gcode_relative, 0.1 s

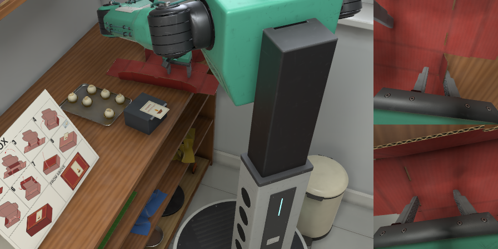R 561 61 835, 17 -13 -98, 60 80 0, 75. L 719 132 867, -1 0 -100, 60 80 0, 31. Base. Camera -883 567 1999, 68 -25 -69, -35 -94 -1

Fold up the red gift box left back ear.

T1 G91 G1 X0.0 Y0.0 Z0.0 A0.0 B0.0 C0.0 S75.0
T2 G91 G1 X0.4 Y0.1 Z0.8 A0.0 B0.0 C0.0 S0.2
